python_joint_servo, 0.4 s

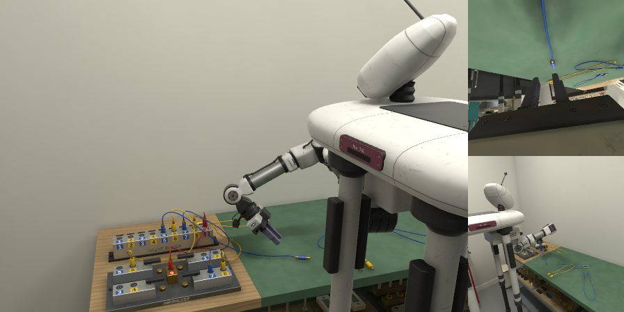R joints 13 105 -115 102 114 -105 18, 594 126 87, -31 -63 -71, 89 -45 0, 26. Torso joints 668. Base. Camera -588 589 774, 93 -24 -29, -26 -96 -2
arm.servo_j([0.234, 1.828, -2.010, 1.783, 1.997, -1.835, 0.316])
arm.gripper.move(0.026)
torso.move(0.668)
base.move(0.000, 0.000, 0.000)

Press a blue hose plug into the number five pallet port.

arm.servo_j([0.265, 1.822, -2.020, 1.815, 1.970, -1.822, 0.309])
